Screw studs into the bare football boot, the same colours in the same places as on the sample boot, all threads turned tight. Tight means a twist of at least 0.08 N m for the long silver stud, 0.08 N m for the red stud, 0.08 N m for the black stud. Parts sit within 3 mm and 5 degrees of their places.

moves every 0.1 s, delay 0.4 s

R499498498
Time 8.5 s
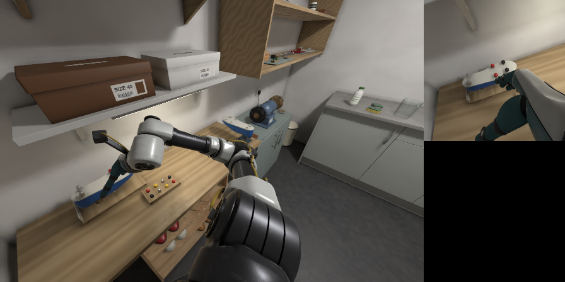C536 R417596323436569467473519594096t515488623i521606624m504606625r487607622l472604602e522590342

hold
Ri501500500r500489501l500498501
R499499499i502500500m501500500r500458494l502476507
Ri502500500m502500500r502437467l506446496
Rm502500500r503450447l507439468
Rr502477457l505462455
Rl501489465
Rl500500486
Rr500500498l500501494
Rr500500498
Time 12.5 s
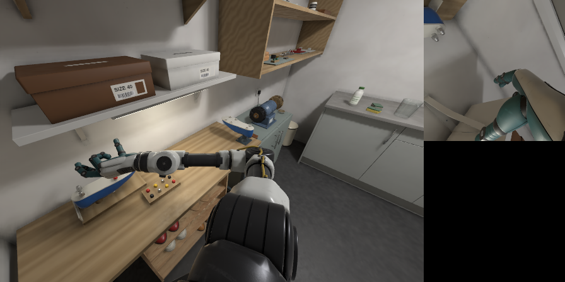C536 R409581342424484562436507423096t515488623i523606624m506606625r490540566l478539560e539591337

R521521538462519515500e508500497
R524522536465519516500e507499497
R525522534469519516500e507499497
R527521532473520516500
R528521529476519516500
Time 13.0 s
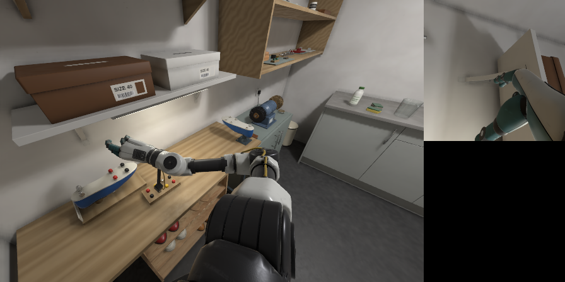C536 R419593364445527579425442468096t515488623i523606624m506606625r490540566l478539560e543591335

R528520526479519516500
R527518523482518514500
R527517520485517513500
R525514517488515511500
R522512515490514510500
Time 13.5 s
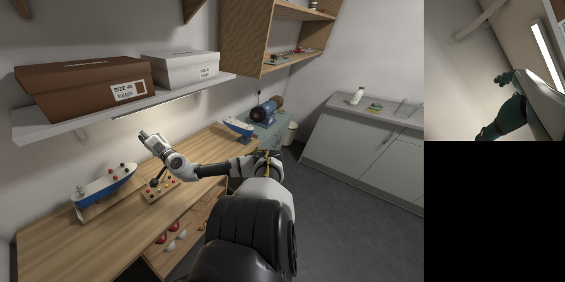C536 R433606381459553574445421526096t515488623i523606624m506606625r490540566l478539560e546590334

R520510512491512509500
R517509509493511508500
R513506507496508505500
R510504505497506504500
R506501502498504502500
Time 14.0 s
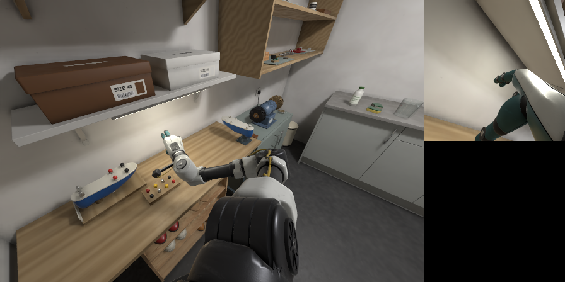C536 R447615391466562570475422557096t515488623i523606624m506606625r490540566l478539560e548589333

R502500500
hold
hold
hold
hold
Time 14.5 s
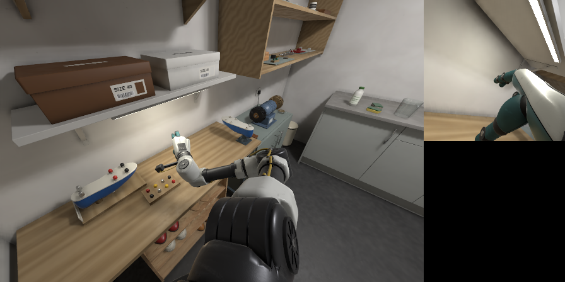C536 R453618394469564570488424564096t515488623i523606624m506606625r490540566l478539560e548589333

hold
R498498498
hold
hold
R498498499
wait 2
R488501500494497496500t500511501i500485501m500488500
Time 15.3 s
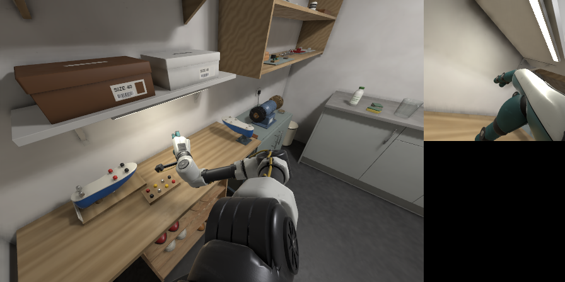C536 R453618394469565570488425565096t515488623i523606624m506606625r490540566l478539560e548590332

R477503499489494492500
R473505498486492490500t500514501i501487500m500488500
R476507496486490490500t500512500i501489500m500488500
R482510494487489490500t500512500i500488500m500488500
R488513492489488490500t500512500i500488500m500488500
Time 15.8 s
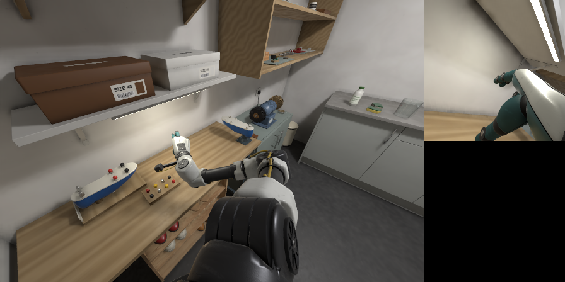C536 R450618394470569566484428568090t515494624i523596626m506600625r490540566l478539560e546594332

R493515490489488490500t500511500i500488500m500488500
R496517490489488489500t500510500i500488500m500488500
R497518490489487489500t500509500i500489500m500488500
R498519490490487490500t500510500i500494500m500495500
R499519490490487490500t500509500i500497500m500495500
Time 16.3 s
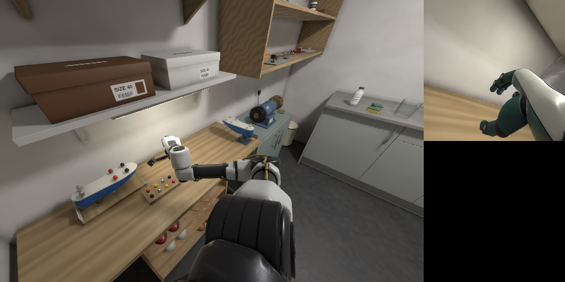C536 R441625391474587543459450576052t515513625i524577625m506581625r490540566l478539560e543593334

R499520489490487489500t500504500m500496500
R499519489490487489500t500501499i500498499m500498499
R499519489490487490500t501508498i499496499m500495498r500500498l501500498
R500519489490488490500t500501500i500501500m500499500r500500499l501500500
R500519489490488490500r501500500
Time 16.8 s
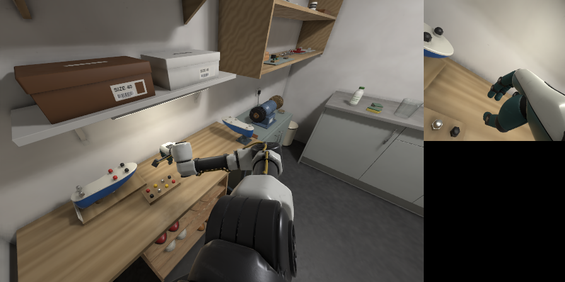C536 R441636385484597520435474572025t515527625i524565626m506568626r490540566l478539560e542587337

R499511492493492494500r500500501
R499503496
R500499499500499499500
hold
hold
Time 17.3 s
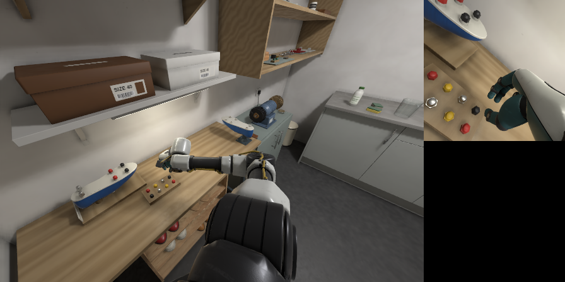C536 R441646379498600501418498558021t515529624i524565625m506565625r490540566l479539560e537597334

hold
hold
hold
R500498498
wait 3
R500504497
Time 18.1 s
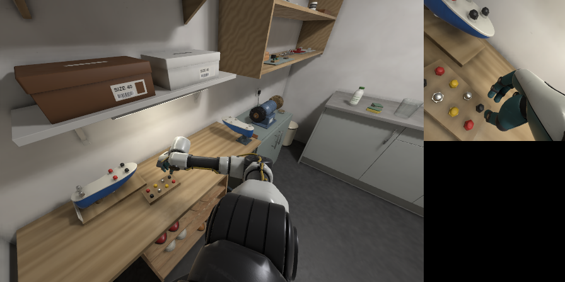C536 R442647379500600500418500557022t515528624i524565625m506565625r490540566l479539560e537597334

R500509495
R500512495
R499510496
R499510497
R499510499
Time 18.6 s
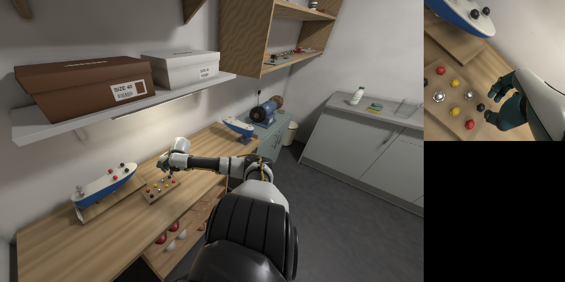C536 R442649378500600500418500557022t515528624i524565625m506565625r490540566l479539560e537599333

R500510500
R500508499
R500504499
R499501499
hold
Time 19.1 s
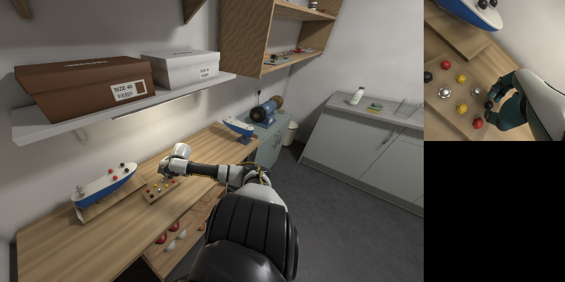C536 R442655377500600500418500557022t515528624i524565625m506565625r490540566l479539560e535606329

hold
Rt500501500
R500501499
R500502499
hold
Rt501501500
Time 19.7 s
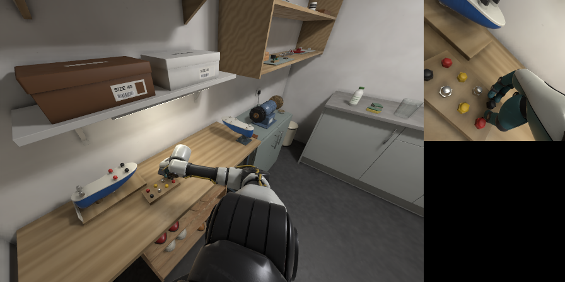C536 R441656378500600500417500556022t515528624i524565625m506565625r490540566l479539560e534607329

hold
hold
R500501500
R500499501
hold
R499499500
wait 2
Rt500505500i500495500m500495500
hold
Rt500505500i500495500m500495500
Rt500505500i500495500m500495500
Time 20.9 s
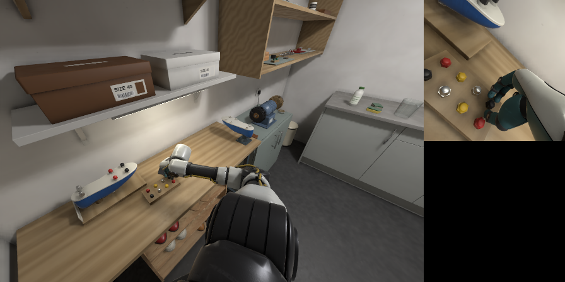C536 R442656378500600500418500557022t516528624i524565625m506565625r490540566l479539560e534607329

Rt499505500i500497500m500499500
Rt500503499i499499499m500499499
Rt500507497i499497498m500497498r500500499l500500498
Rt501511496i499495498m500494497r500500497l500500497
R500498499t501512496
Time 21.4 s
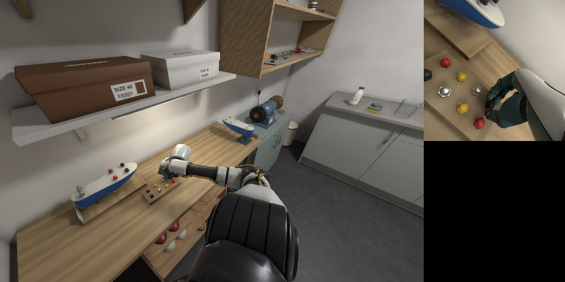C536 R442655378500600500418500557012t515532625i524560626m506559626r490540566l479539560e534607329

R499496499r500500497l501500497
R499494499i499494498r500500497
R499492499t500510497l501501498
R500486499r500500497l500500498
R499475499
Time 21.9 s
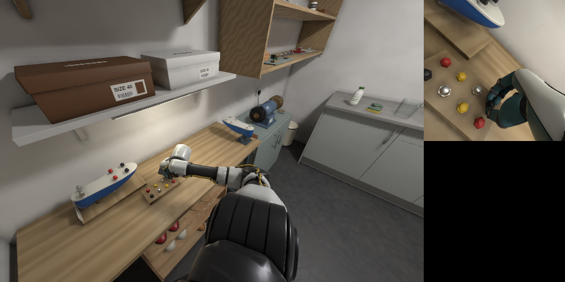C536 R442655378500600500418500557010t516534624i524560625m506559625r490540563l479539557e535606329

R495466499500496500500t501510497r500501497l500500498
R488465499500490500500
R482468500500485500500
R478472501500482500500r500501498l500501498
R478476501500482500500
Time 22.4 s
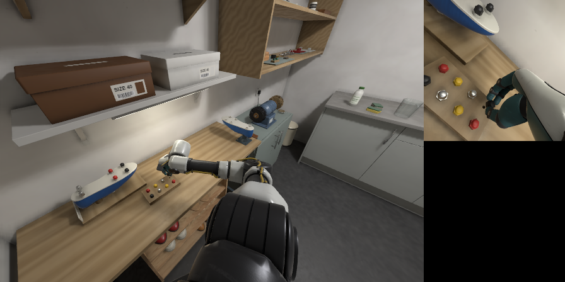C536 R441646378500600500417500555010t515534624i524559625m506559625r490540559l479539554e536598334

R478477500500482500500
R479478500500482500500r499501499l500501499
R479478500500482500500
R479478500500482500500
R479478500500483500500
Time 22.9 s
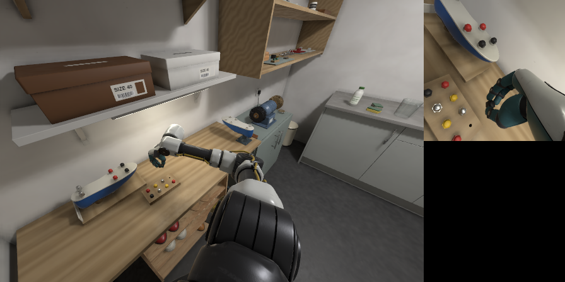C536 R431633378500600500404500529010t515534624i524559625m506559625r490541556l478541551e525599337

R483482499500486500500
R491489499
hold
hold
hold
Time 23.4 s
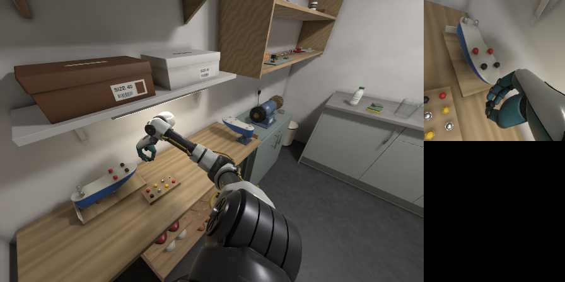C536 R421623379500600499400500499010t515534624i524559625m506559625r490542556l478542551e505602336

hold
hold
R500498498
hold
R501498498
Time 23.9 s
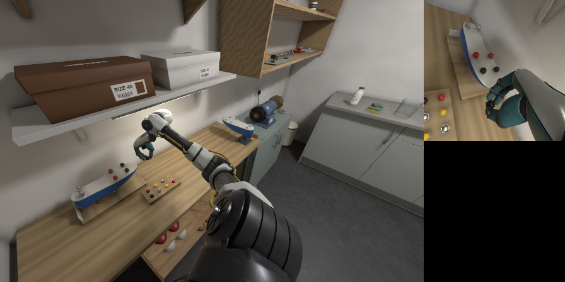C536 R420622379500600499400500497010t515534624i524559625m506559625r490542556l478542551e503602336

hold
hold
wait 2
B499497500
B498494500
B497491500
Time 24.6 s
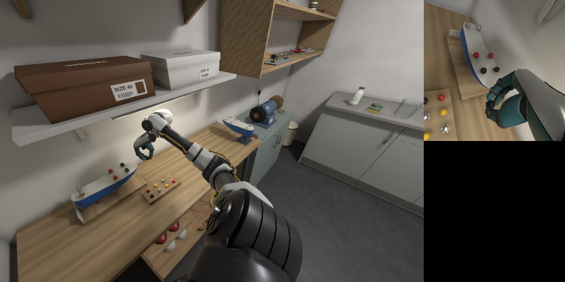C536 R420622379500600500400500497010t515534624i524559625m506559625r490542556l478542551e504602337

B496489500
B495486500
B495483500
B494479500
B493477500
B491475499
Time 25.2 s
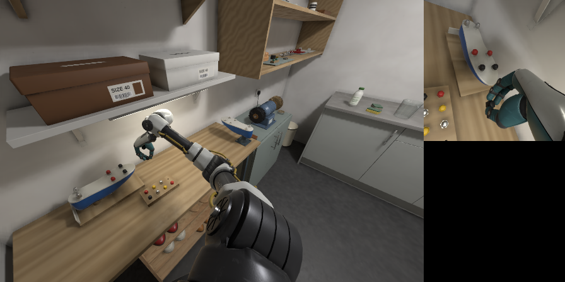C536 R421622379500600499400500497010t515534624i524559625m506559625r490542556l478542551e505602337

B491472499
B490470500
B489467500
B488465500
B488463499
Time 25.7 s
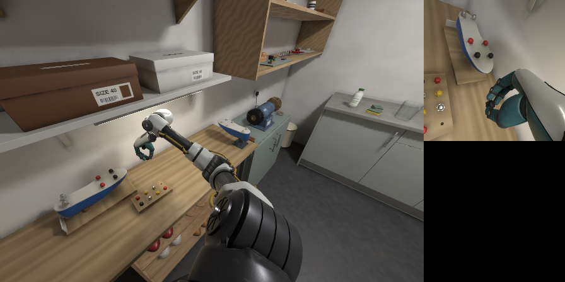C536 R421622379500600499400500497010t515534624i524559625m506559625r490542556l478542551e505602338

B488462499
B487460500
Rt502510497r500501500 B487459500
B486457500
B486456499
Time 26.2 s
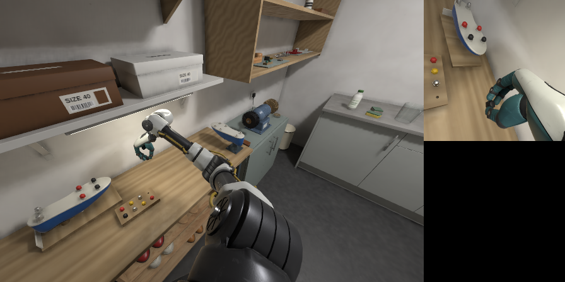C536 R421622379500600500400500497010t515534624i524559625m506559625r490542556l478542551e505602338

B485455499
B485454499
B485454500
B485454500
B485454500
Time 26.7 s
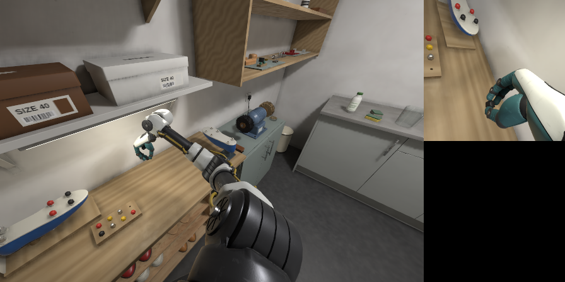C536 R421622379500600500400500497010t516534624i524559625m506559625r490543556l478542551e506602339

B485454499
B485454499
B485454500
B486456500
B486456499
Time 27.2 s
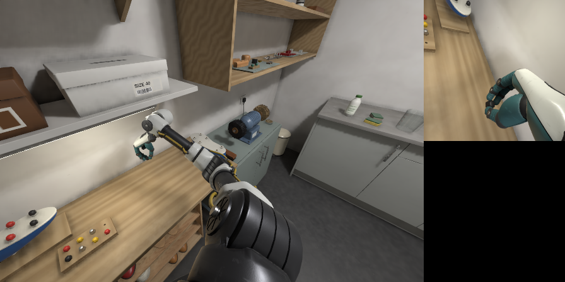C537 R420622379500600499400500497010t516534624i524559625m506559625r490543556l478542551e505602338

B486457499
B487459500
B487460500
B487461500
B488463499
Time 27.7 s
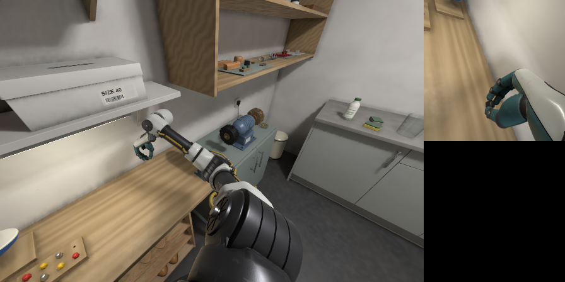C536 R420622379500600500400500497010t516534624i524559625m506559625r490543556l478542551e505602338

B489466499
B490468500
B490469500
B491471500
B491474500
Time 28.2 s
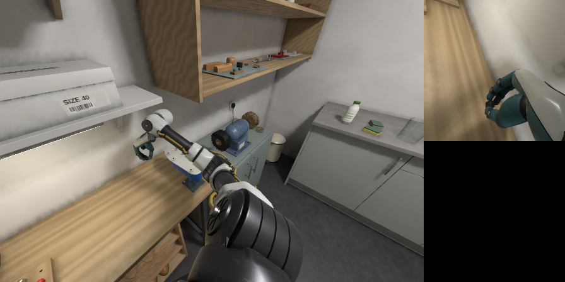C537 R420622379500600499400500497010t516534624i524559625m506559625r490543556l478542551e504602337

B492477500
B493479499
B495482499
Rt500510497 B495485500
B496489500
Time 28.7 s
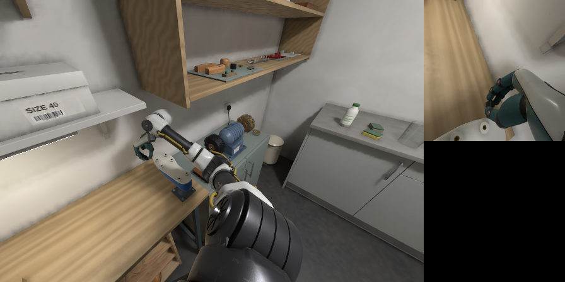C537 R420622379500600499400500497010t516534624i524559625m506559625r490543556l478542551e504602337

B497491500
B499494500
hold
hold
hold
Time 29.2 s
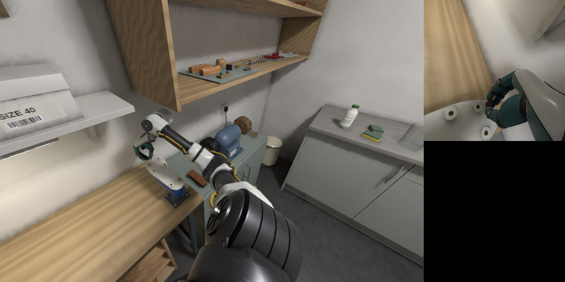C537 R420622379500600499400500497010t516534624i524559625m506559625r490543556l478542551e504602336

hold
hold
hold
hold
hold
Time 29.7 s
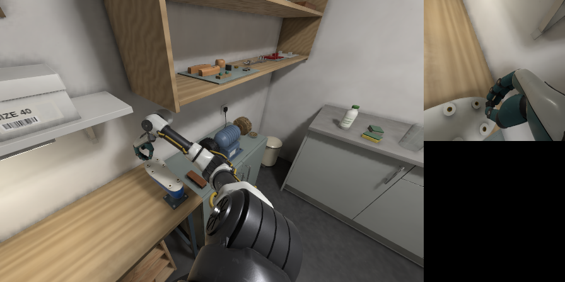C536 R420622379500600500400500497010t516534624i524559625m506559625r490543556l478542551e504602337

hold
R500499496500493500500t500511496m500494497
R501501493500485500500t501512496i498493498
R501502491500481500500
R501502491500481500500
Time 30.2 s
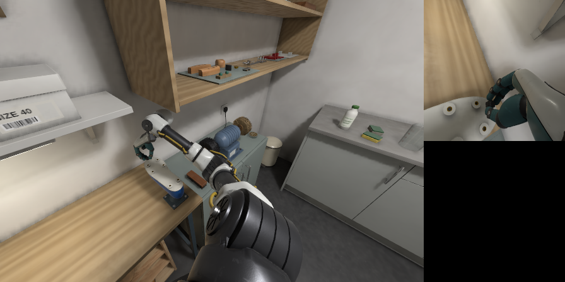C536 R420622379500600500400500497010t516534624i524559625m506559625r490543556l478542551e504602336

R501501492500481500500
R501501492500481500500
R501502493500482500500
R501504495500483500500
R501504497500488500500
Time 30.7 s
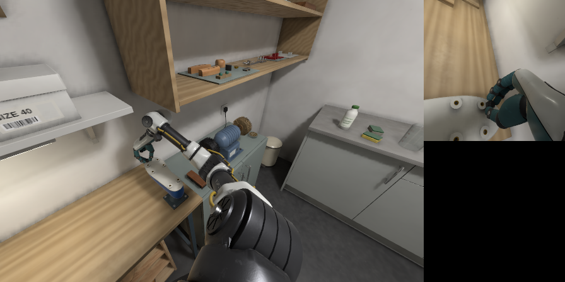C536 R421624376500600500405500468010t516534624i524559625m506559625r490543556l478542551e499601337

R500503498500493500500
R501502499
R501502498500502500500
R501501498500520500500
R501499498500539499500
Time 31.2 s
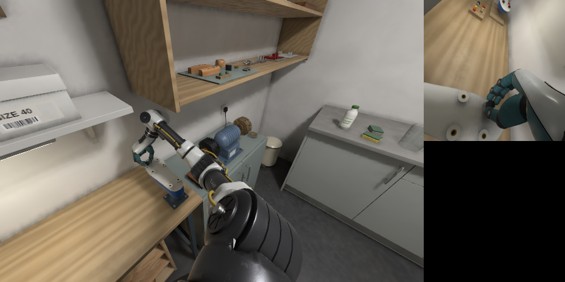C536 R421626374500600500416500446010t516534624i524559625m506559625r490543556l478542551e493600336

R501499498500549500500
R501499498500550500500
R500499498501551500500
R500499498501552500500
R500499498501552501500
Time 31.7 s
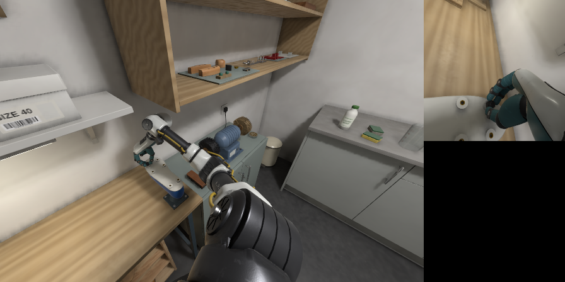C536 R421627374501600499401500486010t515534624i524559625m507559625r490543556l478542551e505604335

R500499499501553501500
R500499499500553500500
R500499499500553499500
R500499499500553499500
R500499498501553499500
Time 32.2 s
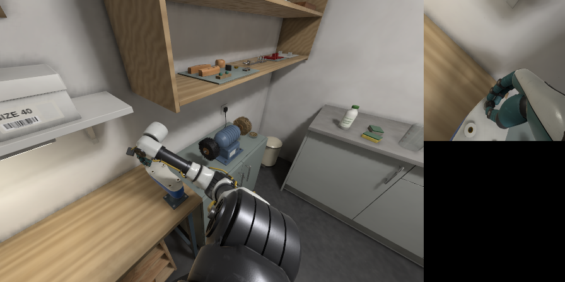C536 R421627374499600500427500569010t515534624i524559625m507559624r490543556l478542551e502616324

R500499498501552499500
R500498498501551499500
R500496498501534499500
R501494498
R501494499500504500500
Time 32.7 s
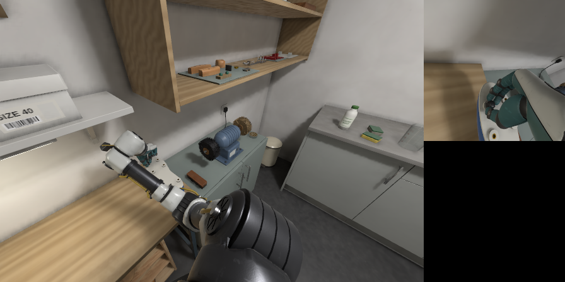C536 R421627375499600500511500599010t515534624i524559625m507559624r490543556l478542551e475620309

hold
hold
hold
R501498498501499500500t501507498i499496499m499496499
R501500498501497500500t500501500i500499500m500499500
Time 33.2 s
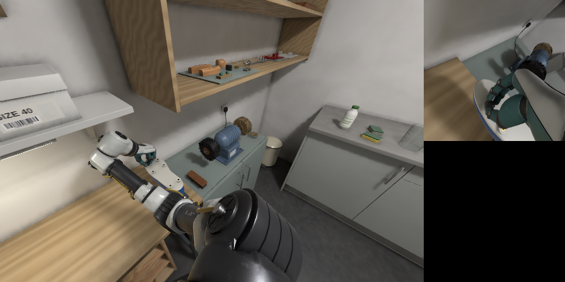C536 R421627374500600500540500592010t515534624i524559625m507559625r490543556l478542551e467616307

R501500498500496500500t500498500i500502500m500502500
R500500499500493500500t500496500i500504500m501504500
R500500499500476500500t500496500m500504500
R501500499500457500500i500503500m500503500
R502499499500447500500i500502500r500499502l500499501
R501498499500445500500m500501500r500499504l500499503
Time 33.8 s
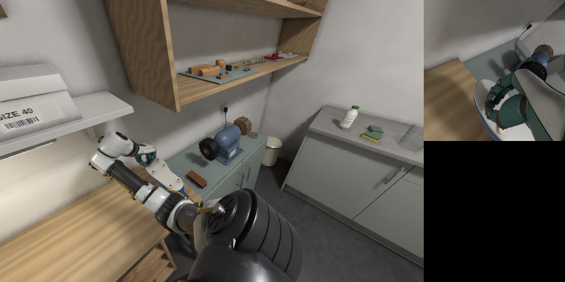C536 R421627374500600500536500593014t515532624i524561626m506561625r490543556l478542551e469617307

R500497498500444500500i500501500m500501500l501498506
R500498498499443501500r500499506
R500498498499444501500l501500502
R500498498499445501500r500499504l500500502
R500497498499447501500r500499503
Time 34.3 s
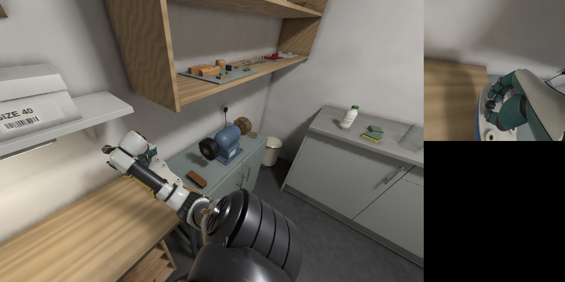C536 R421628375500600500460500592021t515529624i524565626m506564625r490542559l478540553e492621317

R500497498499449501500r500500502l500499503
R500497499499450501500l500500502
R500498499499450501500r500500501
R500498500499448500500l501500501
R499498499500447500500
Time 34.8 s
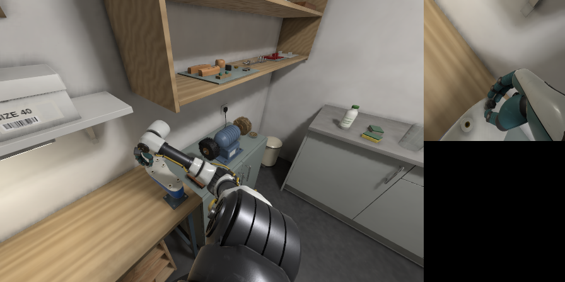C536 R421628374501600500402501519021t515529624i524565626m506565625r490540565l478539558e508606334

R499497498499458501500
R500497497499478500500
hold
R502498498501499500500
hold
